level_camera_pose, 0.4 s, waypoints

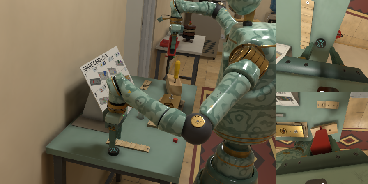R 217 343 1563, -2 100 0, 0 0 100, 42. L -38 553 895, -1 100 0, -25 0 -97, 55. Base. Camera 613, 3 37 93, 100 -8 0
R554586641498600500500500600042 L490638474499600500475500403055 B500500500

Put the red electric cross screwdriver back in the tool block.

R564590653500600501501499600032 L491638474
